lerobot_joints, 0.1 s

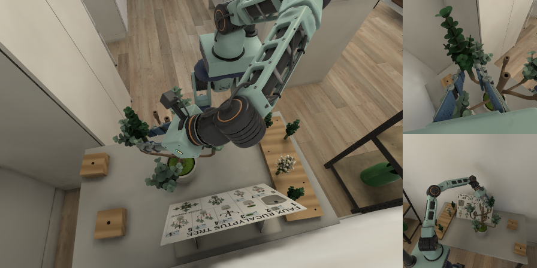R joints -16 55 -61 74 -7 71 91, 487 -363 411, -39 -69 -61, -87 49 1, 31. Torso joints 411. Base. Camera 756 -263 843, -51 8 -86, 21 98 -3
{"j1.pos": -15.7, "j2.pos": 55.0, "j3.pos": -61.3, "j4.pos": 74.4, "j5.pos": -6.6, "j6.pos": 70.6, "j7.pos": 90.9, "grip.pos": 22, "t1.pos": 410.9, "forward.pos": 0.0, "left.pos": 0.0, "turn_left.pos": 0.0}

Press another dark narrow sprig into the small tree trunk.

{"j1.pos": -17.3, "j2.pos": 54.6, "j3.pos": -61.4, "j4.pos": 73.0, "j5.pos": -6.7, "j6.pos": 73.0, "j7.pos": 91.2, "grip.pos": 22, "t1.pos": 410.9, "forward.pos": -0.2, "left.pos": 0.1, "turn_left.pos": 0.0}
